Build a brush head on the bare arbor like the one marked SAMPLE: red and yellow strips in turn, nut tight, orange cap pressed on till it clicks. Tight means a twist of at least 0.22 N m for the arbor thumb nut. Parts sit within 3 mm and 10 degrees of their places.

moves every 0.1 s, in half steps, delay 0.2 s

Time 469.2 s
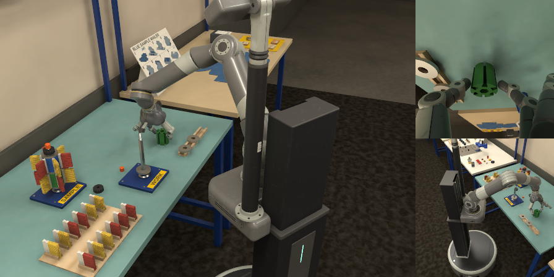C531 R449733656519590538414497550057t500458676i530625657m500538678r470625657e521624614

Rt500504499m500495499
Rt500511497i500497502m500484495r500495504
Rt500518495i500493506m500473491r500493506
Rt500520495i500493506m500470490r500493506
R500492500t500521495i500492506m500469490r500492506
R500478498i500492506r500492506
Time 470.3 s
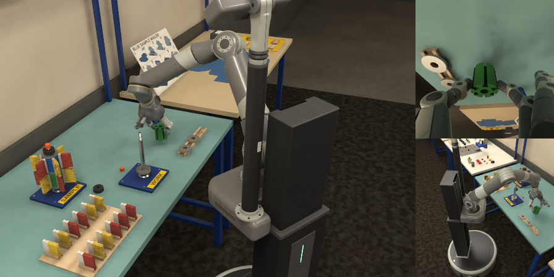C531 R448722650519590538413497550049t500462676i530606671m500535678r470607670e523617607

R489422425e509462447
R488422420500498498500i500495502r500497501e507464444
R488422420500496498500i500495502e507466444
R489422423e507468446
R489424423498498500500i500496502r500497501
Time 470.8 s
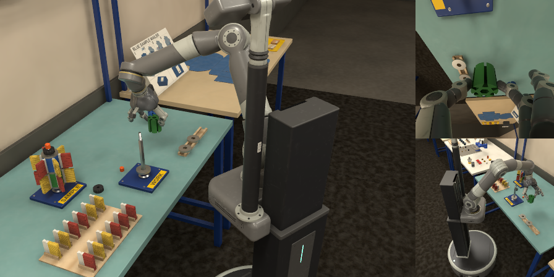C531 R445702631518590539412496547049t500462676i530599674m500535678r470599675e525609596

R488424420498494500500
R486424418500494498500r500496502
R486428416500494498500
R486436416500492498500
R488452418500492498500
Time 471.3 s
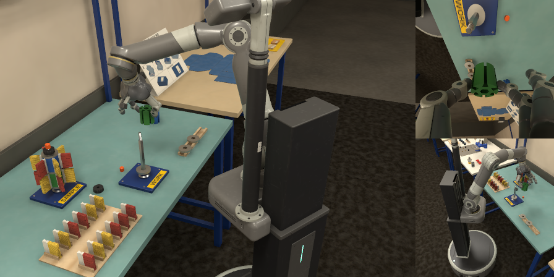C531 R441680608516590540410497543049t500462676i530595676m500535678r470595676e528601580

R489476425500492498500e494498483
R490502441498494500500
R494522459498496500500
R498532476
R499532490
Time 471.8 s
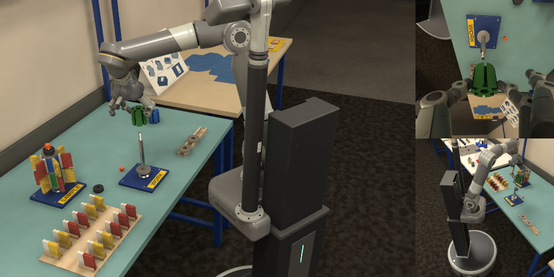C531 R438672589513590541407497536049t500462676i530595676m500535678r470594677e527599573

R500522500
R500510502
hold
hold
hold
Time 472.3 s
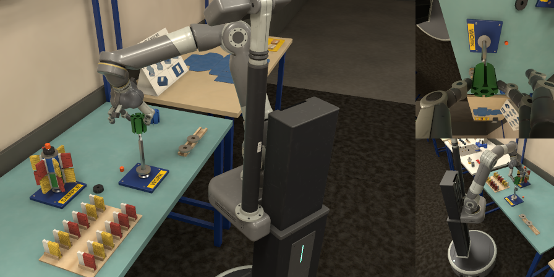C531 R438678586513590541407498536049t500462676i530595676m500535678r470594677e525600574

R502514498500498500500
R503530494
R502542496
R500544498
R500538500
R500526500
